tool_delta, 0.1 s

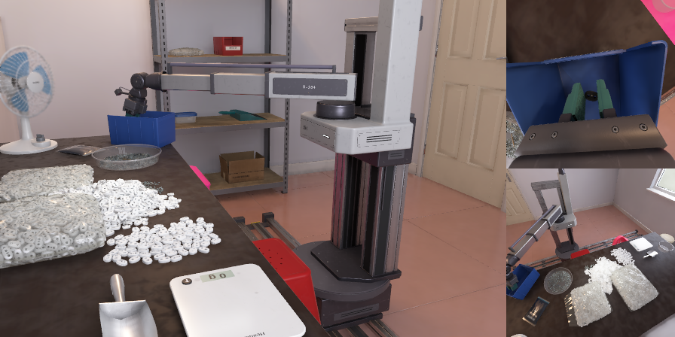R -519 343 1814, -33 94 10, 28 0 96, 22. Base. Camera 1150, 0 29 96, 100 0 0

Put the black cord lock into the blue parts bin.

R491500526500500500478 B500500500
